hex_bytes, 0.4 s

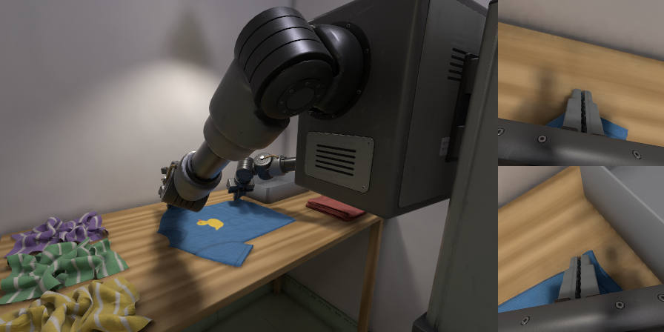R -49 374 1065, -20 79 59, 95 0 32, 3. L -318 376 957, -38 79 49, 79 0 62, 3. Base. Camera 391, 0 21 98, 100 -2 0

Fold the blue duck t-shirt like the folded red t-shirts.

8147EE7F0800800800FC980E8077E2800800800FED800800800
